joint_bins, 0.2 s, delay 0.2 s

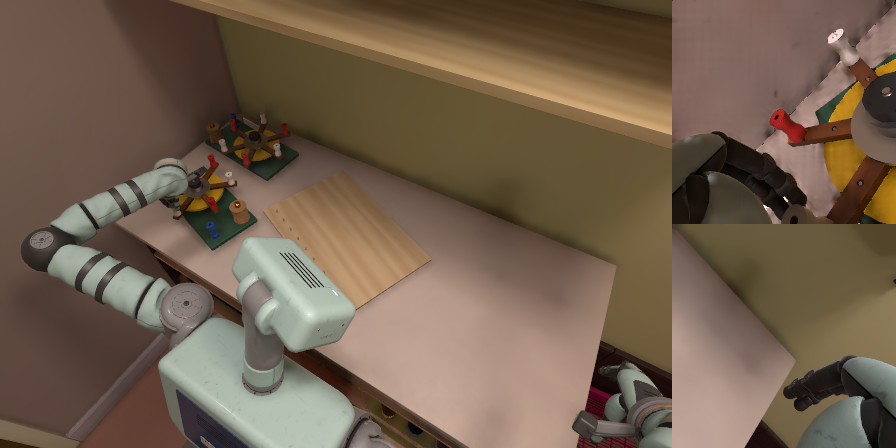R joints -66 89 133 104 155 -124 59, 324 -456 332, 0 0 -100, 100 0 0, 81, tips 13 -10 103, 18 89 104, 3 90 105. L joints 99 130 -84 120 108 -112 141, 365 582 99, 1 1 -100, 2 -100 -1, 16, tips 13 -24 105, 20 -52 105, 6 -54 105. Torso joints 112. Base. Camera 25 -220 919, 51 35 -79, 53 -84 -3

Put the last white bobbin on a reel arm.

128 128 128 128 128 128 128 255 128 128 128 128 128 128 128 128 128 128 128 128 128 128 128 128 109 128 135 127 128 120 128 128 121 128 128 128 128 128
